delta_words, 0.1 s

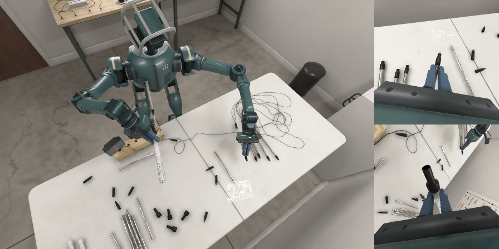R -110 690 307, 59 78 -21, 81 -58 11, 16. L 366 936 344, 1 73 -68, -100 -1 -2, 8. Base. Camera 1770, 3 87 49, 100 -4 0

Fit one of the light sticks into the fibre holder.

R right 0 close 16 L left 1 up 28 near 14 tipnear 6 close 8 B500500500
